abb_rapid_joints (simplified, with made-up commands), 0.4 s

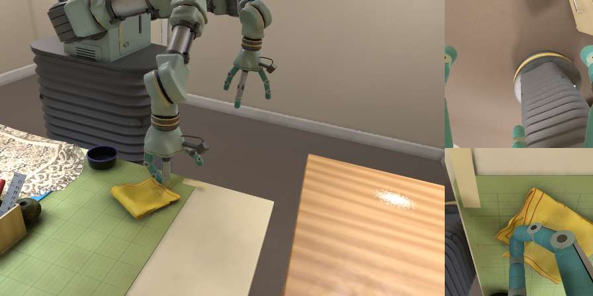R joints 114 -3 128 102 -94 -61 52, 439 -445 783, 0 0 -100, -50 -87 0, 64, tips 0 -109 129, 5 -1 142, -6 0 143. L joints 100 5 -95 78 -113 107 -52, 521 -34 877, 0 0 -100, 0 -100 0, 142, tips 0 82 147, 71 -41 147, -71 -41 147. Torso joints 229. Camera 719 -1047 1273, -21 84 -50, 95 30 10
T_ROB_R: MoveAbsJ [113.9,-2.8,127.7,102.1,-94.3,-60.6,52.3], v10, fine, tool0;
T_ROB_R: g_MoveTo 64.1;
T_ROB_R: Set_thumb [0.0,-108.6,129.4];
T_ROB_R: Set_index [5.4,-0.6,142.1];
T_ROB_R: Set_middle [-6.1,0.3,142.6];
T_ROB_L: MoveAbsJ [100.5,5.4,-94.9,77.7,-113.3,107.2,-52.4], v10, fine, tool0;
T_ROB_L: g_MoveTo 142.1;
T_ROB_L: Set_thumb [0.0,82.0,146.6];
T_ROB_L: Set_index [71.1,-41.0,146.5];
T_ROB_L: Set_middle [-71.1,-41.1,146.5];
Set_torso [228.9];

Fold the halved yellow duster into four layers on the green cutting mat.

T_ROB_R: MoveAbsJ [114.7,-0.8,126.1,102.5,-94.9,-61.4,50.3], v50, fine, tool0;
T_ROB_R: g_MoveTo 48.7;
T_ROB_R: Set_thumb [0.0,-109.2,129.1];
T_ROB_R: Set_index [-2.0,-1.4,138.6];
T_ROB_R: Set_middle [1.7,-1.2,138.6];
